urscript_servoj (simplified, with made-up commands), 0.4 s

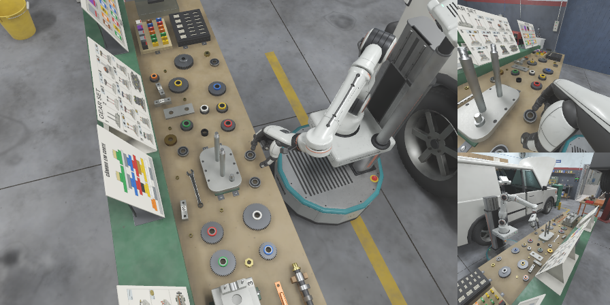R joints -37 4 109 -75 90 120, 572 142 882, 45 0 -89, 8 -100 4, 38, tips 21 25 177, 21 107 178, 9 62 105, -14 57 94, -30 56 84. Torso joints 286. Base. Camera 921 773 2060, -17 -49 -85, -95 32 1
servoj([-0.6417, 0.0674, 1.9099, -1.3156, 1.5788, 2.1008])
rq_move(183)
set_thumb([0.021, 0.025, 0.177])
set_index([0.021, 0.107, 0.178])
set_middle([0.009, 0.062, 0.105])
set_ring([-0.014, 0.057, 0.094])
set_little([-0.030, 0.056, 0.084])
set_torso([0.286])
set_base([0.000, 0.000, 0.0000])

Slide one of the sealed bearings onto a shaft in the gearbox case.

servoj([-0.6058, 0.0453, 1.9331, -1.2779, 1.5159, 2.1132])
rq_move(194)
set_thumb([0.022, 0.031, 0.176])
set_index([0.022, 0.103, 0.177])
set_ring([-0.014, 0.058, 0.093])
set_little([-0.030, 0.056, 0.083])
